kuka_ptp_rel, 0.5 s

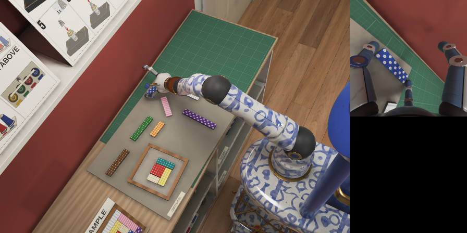R joints -8 55 -22 93 -6 -20 86, 753 -125 53, 78 -22 -58, 4 -92 40, 134, tips 0 -75 147, 65 37 147, -65 38 147. Torso joints 510. Base. Camera 60 632 1447, 31 -39 -86, -87 -49 -9

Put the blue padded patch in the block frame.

PTP_REL {A1 -0.34, A2 0.58, A3 -0.12, A4 -0.51, A5 0.55, A6 0.10, A7 -0.08}
SET_thumb({thumb_x 0.0, thumb_y 0.5, thumb_z -1.0})
